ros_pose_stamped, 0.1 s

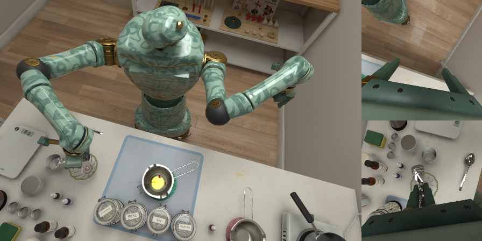R 624 -269 178, 11 -39 -91, -96 -27 0, 13. L 318 473 240, 0 0 -100, 0 100 0, 110. Base. Camera 781 82 913, -45 4 -89, -8 99 9
right_pose: {position: {x: 0.6238, y: -0.2691, z: 0.1778}, orientation: {x: 0.781, y: -0.589, z: 0.166, w: 0.125}}
right_gripper: {position: 0.0125}
left_pose: {position: {x: 0.3181, y: 0.4729, z: 0.2400}, orientation: {x: 0.000, y: -1.000, z: -0.001, w: 0.001}}
left_gripper: {position: 0.1100}
base: {forward: 0.0000, left: 0.0000, turn_left: 0.000}

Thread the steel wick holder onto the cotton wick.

right_pose: {position: {x: 0.6232, y: -0.2684, z: 0.1740}, orientation: {x: 0.781, y: -0.589, z: 0.166, w: 0.125}}
right_gripper: {position: 0.0100}
left_pose: {position: {x: 0.3181, y: 0.4728, z: 0.2400}, orientation: {x: 0.000, y: -1.000, z: -0.001, w: 0.000}}
